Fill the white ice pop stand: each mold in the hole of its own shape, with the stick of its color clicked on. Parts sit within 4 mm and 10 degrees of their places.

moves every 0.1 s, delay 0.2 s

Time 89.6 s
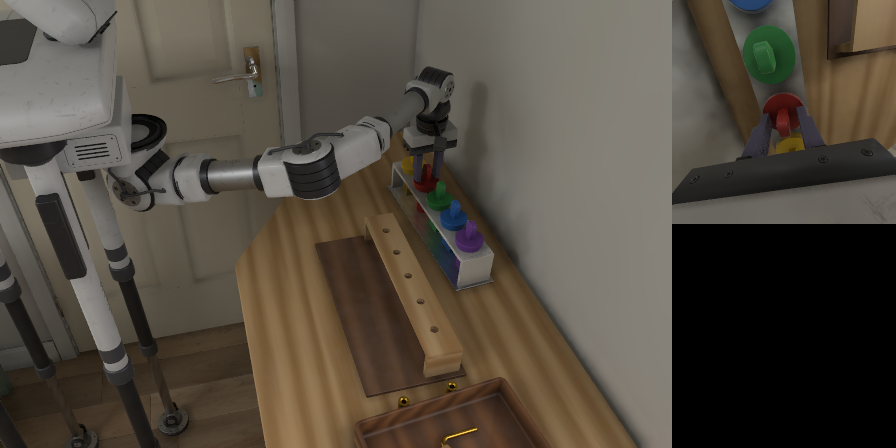C539 R549711547500600499405500469036e487658480

R496465499
R491456498
R481455495
R471461492
R462470489
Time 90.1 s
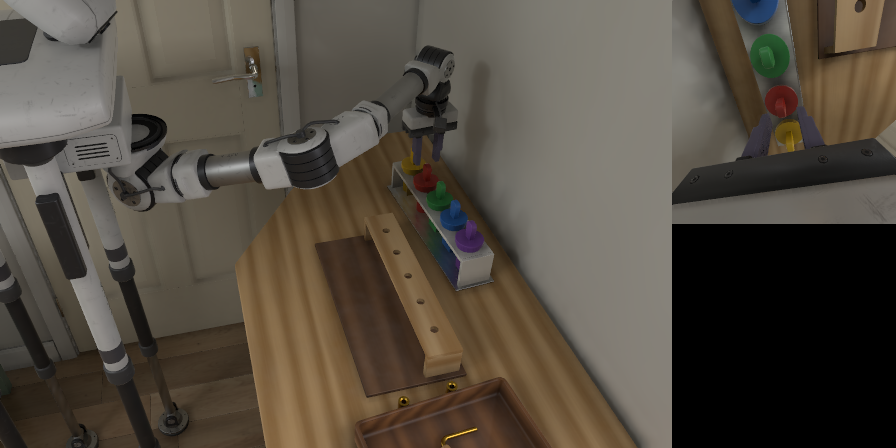C539 R547697546500600500405500469036e485651481

R457478488
R457486488
R462492489
R472496492
R482498495
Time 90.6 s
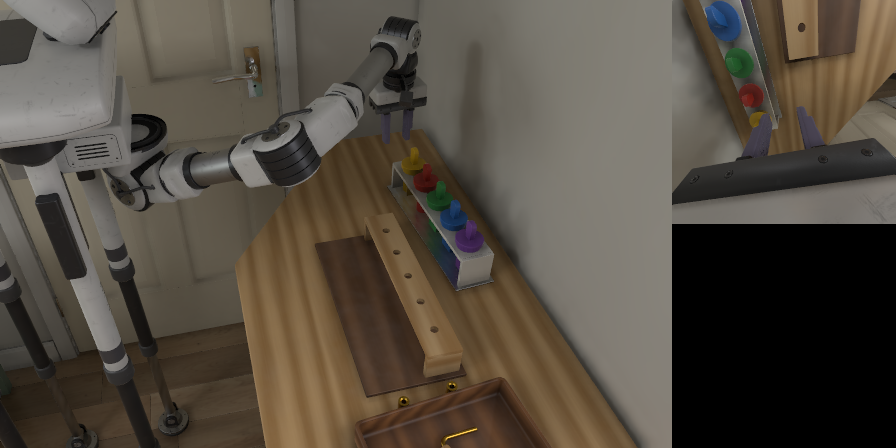C539 R528682541501600500405501469036e476642468

R491500498
R497500499
hold
hold
hold
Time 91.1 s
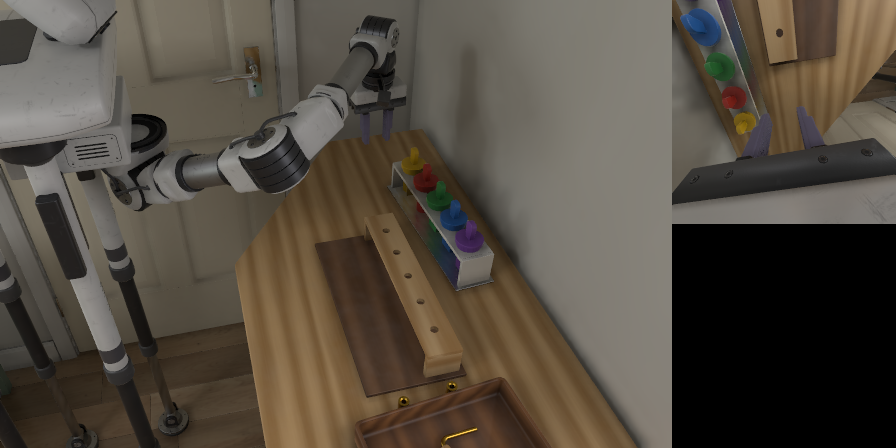C539 R519680538500600500405500469036e473640462

hold
hold
hold
hold
hold
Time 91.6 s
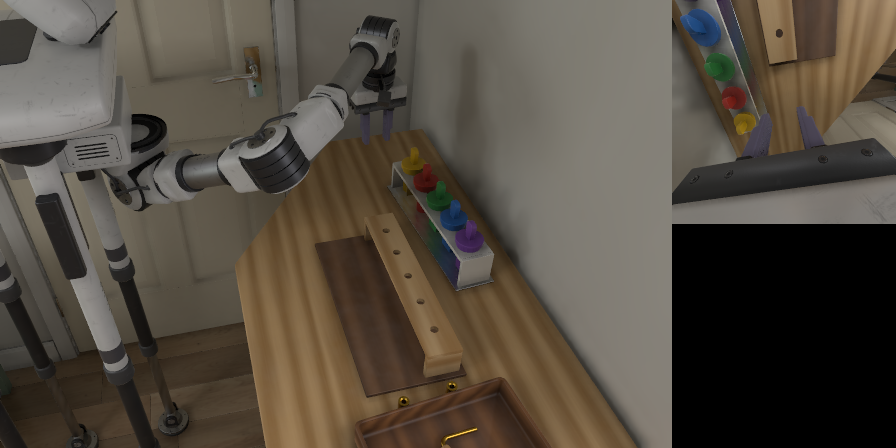C539 R519680538500600500405500469036e473640462

hold
hold
hold
hold
hold
